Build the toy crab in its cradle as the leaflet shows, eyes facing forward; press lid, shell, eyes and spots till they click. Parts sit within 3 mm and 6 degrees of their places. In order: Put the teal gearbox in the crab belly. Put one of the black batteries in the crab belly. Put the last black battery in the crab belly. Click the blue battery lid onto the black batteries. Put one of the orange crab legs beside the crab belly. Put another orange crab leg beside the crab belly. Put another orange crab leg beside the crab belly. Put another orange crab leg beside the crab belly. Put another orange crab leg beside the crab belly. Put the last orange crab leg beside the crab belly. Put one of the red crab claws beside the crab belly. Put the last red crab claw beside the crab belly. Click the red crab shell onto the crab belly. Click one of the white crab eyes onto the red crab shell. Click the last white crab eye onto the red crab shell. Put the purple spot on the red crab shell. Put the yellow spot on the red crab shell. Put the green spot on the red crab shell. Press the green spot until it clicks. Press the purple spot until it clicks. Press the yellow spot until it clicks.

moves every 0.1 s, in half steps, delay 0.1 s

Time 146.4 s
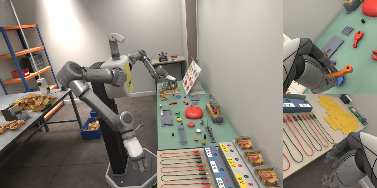C523 R478659413500600500535500406023t515531634i526570636m507570635r489543571e407550462 L558674684505600508405502532006t517461634i525439636m507439635r489453560e481586753

L508498642502488498500t501483494
L506498641504488497500t501484494
L504500641504488499500t501484494
L502500641502490500500t500484494
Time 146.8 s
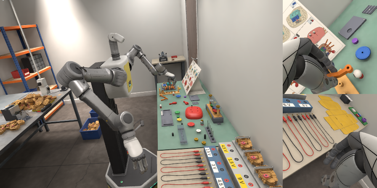C523 R478659413500600500535500406023t515531634i526570636m507570635r489543571e407550462 L560674713505599510403503524006t517461634i525439636m507439635r489453560e471574754

L502498641502490498500t500484494
L500498642504488497500t500484494
L498500642504488499500t500484494
L496500642504488499500t500484494
